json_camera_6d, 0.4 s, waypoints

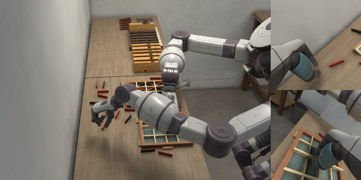R 177 177 1658, -6 86 50, -7 50 -87, 0, tips 22 45 153, 25 67 155, 9 55 84. L -161 167 1607, -5 82 57, 98 14 -11, 5, tips 21 -40 153, 23 -76 155, 9 -54 92. Base. Camera 1109, -2 -83 -55
{"right": {"position": [0.177, 0.177, 1.658], "rotation": [0.996, 0.085, -0.031, -0.069, 0.497, -0.865], "gripper": 0.000, "thumb": [0.022, 0.045, 0.153], "index": [0.025, 0.067, 0.155], "middle": [0.009, 0.055, 0.084]}, "left": {"position": [-0.161, 0.167, 1.607], "rotation": [0.175, -0.554, 0.814, 0.983, 0.143, -0.114], "gripper": 0.005, "thumb": [0.021, -0.040, 0.153], "index": [0.023, -0.076, 0.155], "middle": [0.009, -0.054, 0.092]}, "base": [0.000, 0.000, 0.000]}

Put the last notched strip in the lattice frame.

{"right": {"position": [0.177, 0.179, 1.659], "rotation": [0.998, 0.044, -0.049, -0.064, 0.502, -0.863], "gripper": 0.000, "thumb": [0.023, 0.050, 0.152], "index": [0.026, 0.061, 0.154], "middle": [0.009, 0.055, 0.083]}, "left": {"position": [-0.161, 0.167, 1.607], "rotation": [0.175, -0.554, 0.814, 0.983, 0.143, -0.114], "gripper": 0.004, "thumb": [0.021, -0.040, 0.153], "index": [0.023, -0.076, 0.155], "middle": [0.009, -0.054, 0.092]}, "base": [0.000, 0.000, 0.000]}
